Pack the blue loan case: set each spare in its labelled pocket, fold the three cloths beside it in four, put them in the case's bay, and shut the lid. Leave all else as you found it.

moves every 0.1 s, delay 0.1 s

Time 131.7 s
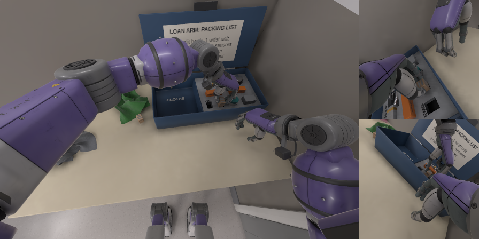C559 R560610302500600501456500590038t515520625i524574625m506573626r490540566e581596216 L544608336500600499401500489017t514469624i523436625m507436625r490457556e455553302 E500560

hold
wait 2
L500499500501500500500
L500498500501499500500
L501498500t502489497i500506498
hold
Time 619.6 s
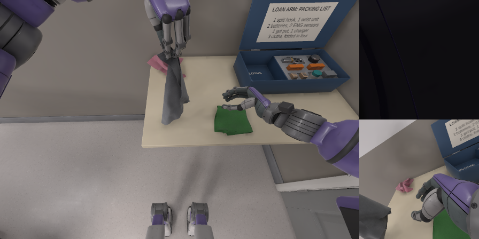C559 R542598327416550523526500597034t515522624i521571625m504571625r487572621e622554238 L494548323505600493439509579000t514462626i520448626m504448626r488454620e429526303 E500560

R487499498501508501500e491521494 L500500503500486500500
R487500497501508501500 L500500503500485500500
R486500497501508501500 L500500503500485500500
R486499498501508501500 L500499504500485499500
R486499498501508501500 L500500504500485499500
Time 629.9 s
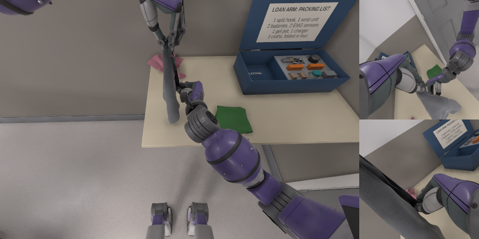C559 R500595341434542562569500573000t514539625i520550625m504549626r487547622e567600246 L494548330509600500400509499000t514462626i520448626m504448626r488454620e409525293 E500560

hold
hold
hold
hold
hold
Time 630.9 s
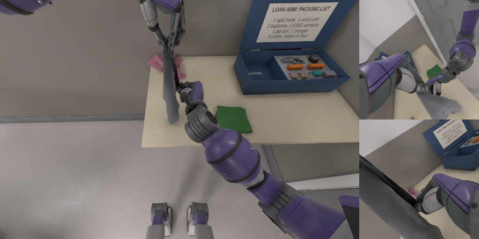C559 R500595341434542562569500573000t514539625i520550625m504549626r487547622e567600246 L494548330509600500400509499000t514462626i520448626m504448626r488454620e409525293 E500560

hold
hold
hold
hold
hold
R503500499499498498500 L500500500500502500500
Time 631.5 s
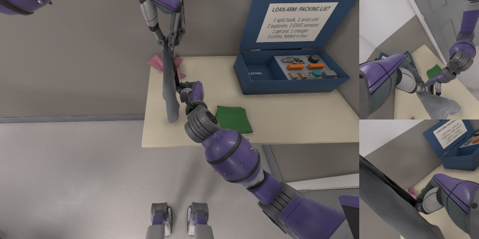C559 R500595341434542562569500573000t514539625i520550625m504549626r487547622e567600246 L494548330509600500400509499000t514462626i520448626m504448626r488454620e409525293 E500560

R507499498499496497500 L499500500500504500500
R511497499498495496500 L498500501500507500500
R513495499497493495500 L497500501500509500500
R515494498496491494500e531485512 L496500501500510500500
R516494498496490494500e534482513 L496500501500510501500
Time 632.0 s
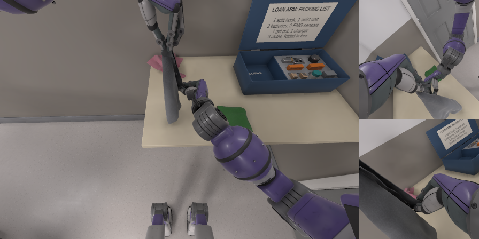C559 R505594340432549554562499579000t514539625i520550626m504549626r487547622e578595249 L493548330509600499401509510000t514462626i520448626m504448626r488454620e411526294 E500560

R516494498496491494500e532481512 L496500501500510501500
R515493499496491494500 L496500501500511500500
R514492499496491494500 L496500501500511500500
R514492500496490494500 L496500502500511500500
R513492500496490494500 L495500502500511500500
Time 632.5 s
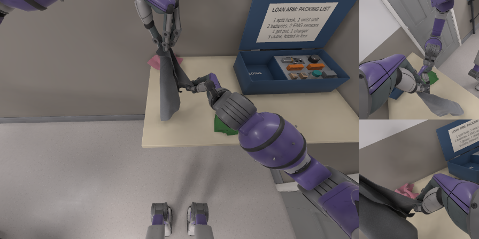C559 R513591339430560539547499588000t514539625i520550626m504549626r487547622e593585255 L491548331508600498405509529000t514462626i520448626m504448626r488454620e415527296 E500560

R512491500496491494500 L495500502500510500500
R512490501496493492500 L495500501500511501500
R511490501496495491500 L495501501501511502500
R511489501496496491500 L495502502501511502500
R511488500497496491500 L495503502501511502500e508495504
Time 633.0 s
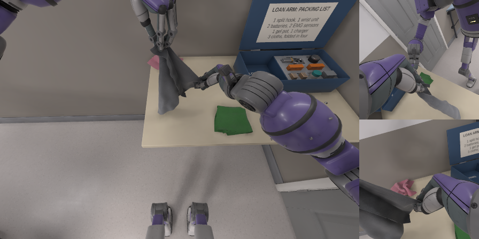C559 R519586339435572525535500594000t514539625i520550626m504549626r487547622e601575262 L488548331506600497413507548000t514462626i520449626m504448626r488454620e419526299 E500560

R511486500497496490500 L495504502502512502500
R510485500497497490500 L494504502502512502500
R508485501497497490500 L494506502501512502500
R507486501496497490500 L495506503501512502500
R505487501496497490500 L495507503502512502500
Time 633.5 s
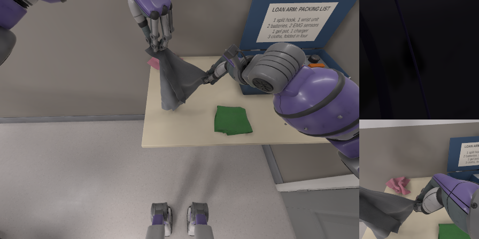C559 R525579339448584517529499596000t514539625i520550626m504549626r487547622e603567270 L485551333503600498425503566000t514462626i520449626m504448626r488454620e423525301 E500560

R503488501497496490500 L495506502502511502500
R501489501499496490500 L494506502502510503500
R500489500501496490500 L495507503503510503500e504493501
R498490500502496490500 L496507503503510502500e503490501
R498491500503495489500 L495507502503510501500e501493500
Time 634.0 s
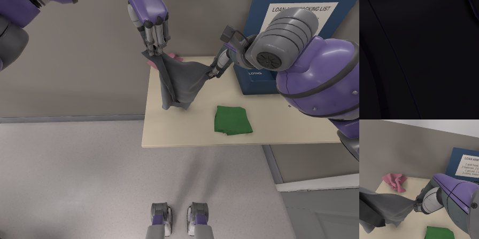C559 R527573339464592512522496597000t514539625i520550626m504549626r487547622e600561277 L482554334498600502440497580000t514462626i520449626m504448626r488454620e426523302 E500560

R498492500503495489500 L495508502504510502500e501494500
R498491500503495490500 L495508503504509502500e501493500
R498492499503496490500 L496509503503509502500e502495501
R499493499503496490500e496491511 L496510504503509502500e503495499
R498493500503495489500 L495511504504510502500e501494500
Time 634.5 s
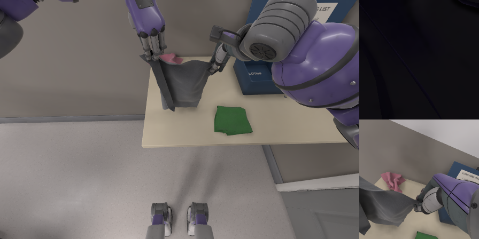C559 R526569338481597515512487598000t514539625i520550626m504549626r487547622e597557283 L480559336496600508455491589000t514462626i520449626m504448626r488454620e427520302 E500560

R498491500504495490500 L495509503504510501500e501495500
R498494499503496490500 L496510503503509501500
R498495499502496491500 L497510503503508502500
R499498500502497493500 L497509503502506502500
R499497500502498495500 L498506502502505501500
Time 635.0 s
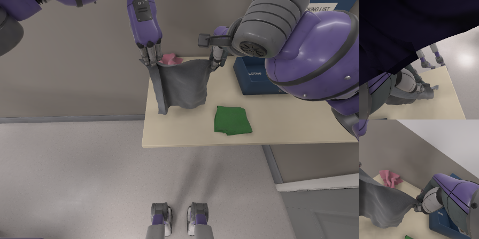C559 R526566339497598519501481598000t514539625i520550626m504549626r487547622e595553287 L477565338495599515470484594000t514462626i520449626m504448626r488454620e428521302 E500560

hold
R500499500500499499500
hold
L500500500
hold
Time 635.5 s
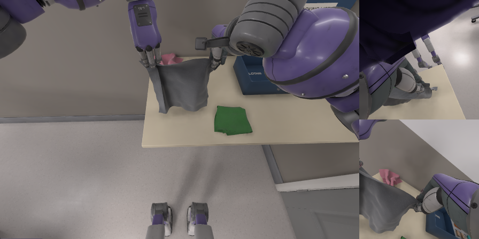C559 R526566339500598521499479598000t514539625i520550626m504549626r487547622e594553287 L477566339495598517474483595000t513462626i520449626m504448627r488454620e428521302 E500560

hold
hold
hold
hold
hold
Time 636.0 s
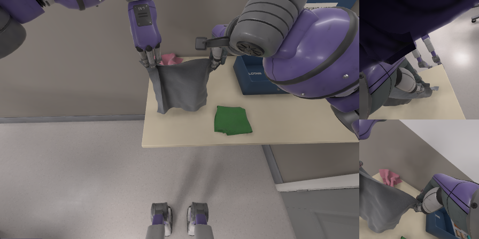C559 R526566339500598521499479598000t514539625i520550626m504549626r487547622e594553287 L477566338495598517473483595000t513462626i520449626m504448627r488454620e428521302 E500560

hold
hold
hold
hold
hold
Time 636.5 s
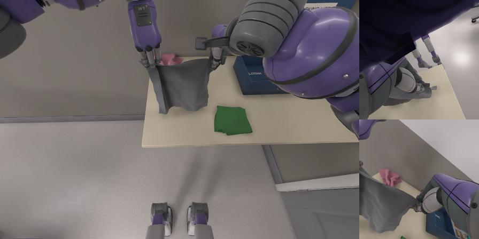C559 R526566339500598521499479598000t514539625i520550626m504549626r487547622e594553287 L477566338495598517473483595000t513462626i520449626m504448627r488454620e428521302 E500560

hold
hold
hold
hold
hold
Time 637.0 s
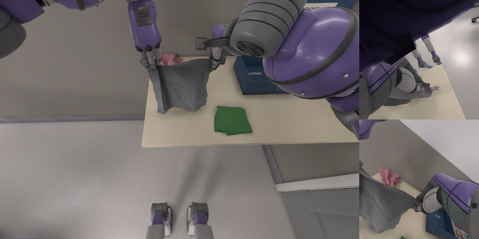C559 R526566339500598521499479598000t514539625i520550626m504549626r487547622e594553287 L477566338495598517473483595000t513462626i520449626m504448627r488454620e428521302 E500560

hold
hold
hold
hold
hold
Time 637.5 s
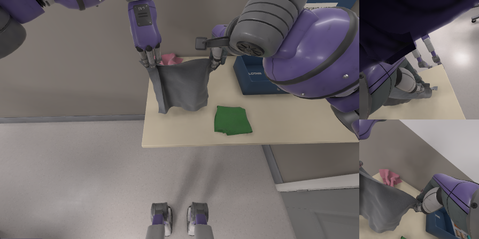C559 R526566339500598521499479598000t514539625i520550626m504549626r487547622e594553287 L477566338495598517473483595000t513462626i520449626m504448627r488454620e428521302 E500560

hold
hold
hold
hold
hold
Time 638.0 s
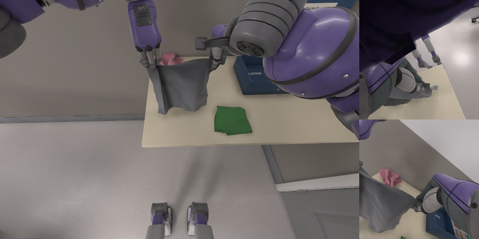C559 R526566339500598521499479598000t514539625i520550626m504549626r487547622e594553287 L477566338495598517473483595000t513462626i520449626m504448627r488454620e428521302 E500560

hold
hold
hold
hold
hold
